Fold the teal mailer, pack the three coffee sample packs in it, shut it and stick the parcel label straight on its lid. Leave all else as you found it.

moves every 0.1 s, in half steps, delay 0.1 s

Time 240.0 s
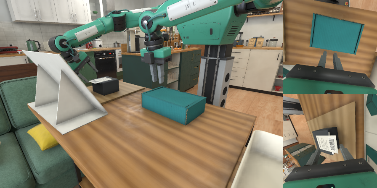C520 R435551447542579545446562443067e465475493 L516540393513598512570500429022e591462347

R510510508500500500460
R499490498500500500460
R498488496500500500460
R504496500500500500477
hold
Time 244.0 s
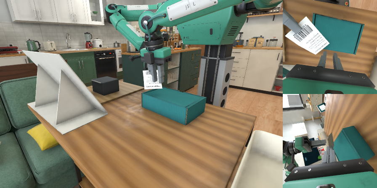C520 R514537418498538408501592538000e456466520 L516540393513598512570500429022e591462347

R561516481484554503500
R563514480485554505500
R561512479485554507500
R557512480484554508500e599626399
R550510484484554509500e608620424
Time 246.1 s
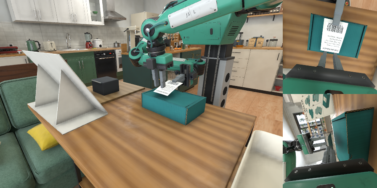C520 R537548411429517431513598512000e495527493 L519548396513598512570500429022e591466347

R503522507e513524527 L509542511
R502506504 L507528506
L502514504
L501506502
hold
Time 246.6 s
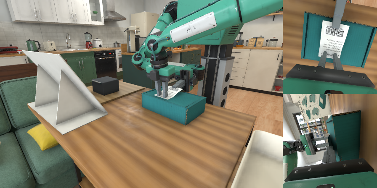C520 R538554412429517431512599512000e498533499 L522557398512598512570500429022e591471348

hold
R503498503500498500513
hold
R501498502500500500500
hold
hold
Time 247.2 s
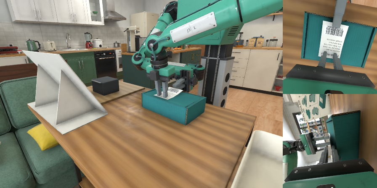C520 R538554412430517431512599512013e498533499 L522557398512599512570500429022e591471348

hold
R501498502
R502498504
R509498509e506508508
R516496517e512518516
R524494524e521526526
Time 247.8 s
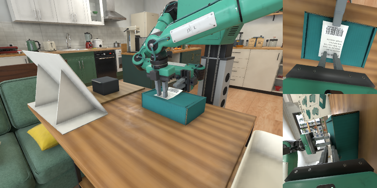C520 R539554413430517431512598512013e499534500 L522557398512598512570500429022e591471348

R529496529e526532532
R525498526e525528530
R518500520500500500537e521522526
Re514514520
R501502502e510510517
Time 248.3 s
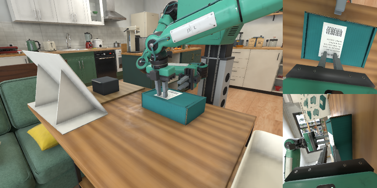C520 R545553419430518431513598512041e506542508 L522557398512599512570500429022e591471348

R493502494e507508515
R489500490e504508514
R490498492e504508514
R491498495e506506513 L504506505
Re503504507 L518506516
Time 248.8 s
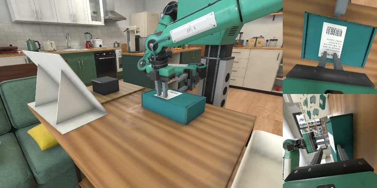C520 R543554417430518431513598512050e508544512 L522557398512599512570500429022e591471348

R497498499 L535506532
L543506542
L544506544
L543506542
L543506542e504502498
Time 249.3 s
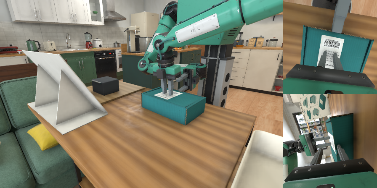C520 R543553417430518431513598512050e508544512 L531558407512599512570500429022e594472347

L543506542e500500500
L540506539
L527504525
hold
hold
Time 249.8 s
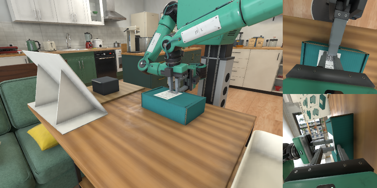C520 R543553417430518431513598512050e508544512 L538558414512599512570500429022e594472346

hold
R504484522e510512531 L502466490
R503466545498500501510e508516551 L505432473500500500538
R490460560e493506561 L519422451
R471462562e485500573 L536436435
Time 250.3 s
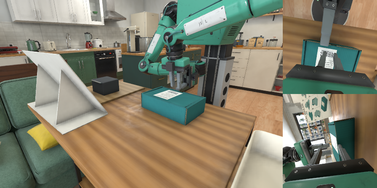C520 R542549423430518431513598512060e509546517 L539549410512599512570500429035e597468345

R459466559e475492575 L546450424
R452468557e461482564 L551460419
R451468556e454474558 L555464418
R454468554e457470555 L552466421
R460474547e463470548 L546468433
